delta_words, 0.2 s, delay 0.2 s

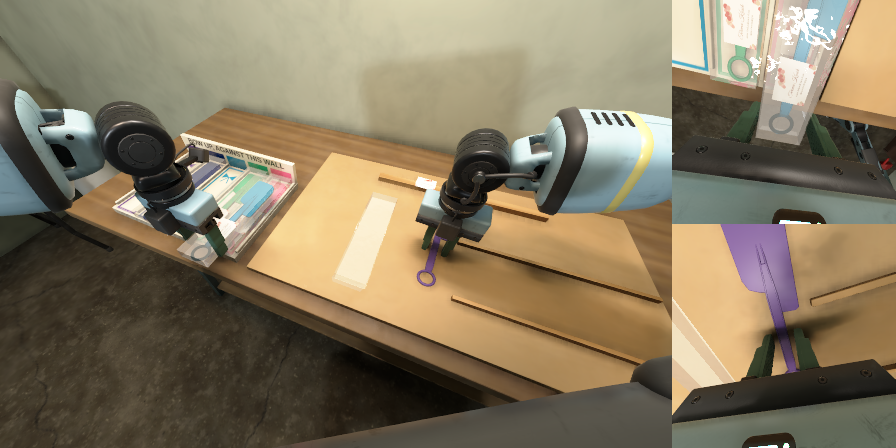R 206 414 299, 0 100 0, 89 0 -45, 29. L -242 366 273, 0 100 0, 92 0 -39, 62. Base. Head -8 49. Camera 438, 0 75 66, 100 0 0

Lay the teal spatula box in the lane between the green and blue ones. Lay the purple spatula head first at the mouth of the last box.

R down 1 tipaway 0 L left 96 down 2 away 36 tipaway 0 close 3 B500500500
